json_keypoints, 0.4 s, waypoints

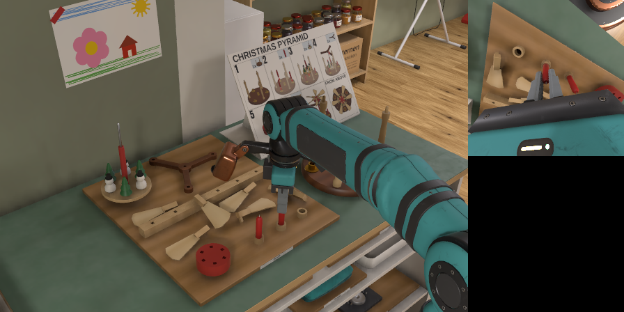R 405 -271 81, 0 -1 -100, -38 92 -1, 12. Camera -6 620 848, 43 -72 -55, -86 -52 0
{"arm": {"points": [404.7, -270.3, 200.6, 410.9, -286.0, 80.7, 398.5, -256.2, 80.5]}}

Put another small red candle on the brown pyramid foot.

{"arm": {"points": [405.1, -269.8, 222.6, 408.8, -279.8, 102.6, 401.1, -261.1, 102.5]}}
